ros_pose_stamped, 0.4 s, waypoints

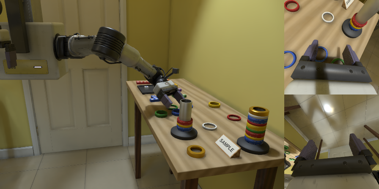R 441 84 274, 0 0 -100, 0 -100 0, 94. L 241 704 70, 64 52 -57, 63 -78 0, 72. Base. Camera 1143 534 394, -95 3 -31, 3 100 1
right_pose: {position: {x: 0.4410, y: 0.0837, z: 0.2740}, orientation: {x: -1.000, y: 0.000, z: 0.000, w: 0.000}}
right_gripper: {position: 0.0940}
left_pose: {position: {x: 0.2414, y: 0.7038, z: 0.0703}, orientation: {x: -0.835, y: -0.296, z: -0.437, w: 0.154}}
left_gripper: {position: 0.0720}
base: {forward: 0.0000, left: 0.0000, turn_left: 0.000}

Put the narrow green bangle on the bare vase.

right_pose: {position: {x: 0.4409, y: 0.0836, z: 0.2748}, orientation: {x: -1.000, y: 0.000, z: 0.000, w: 0.000}}
left_pose: {position: {x: 0.1416, y: 0.7118, z: 0.0609}, orientation: {x: -0.805, y: -0.373, z: -0.418, w: 0.196}}
base: {forward: 0.0000, left: -0.0001, turn_left: 0.000}
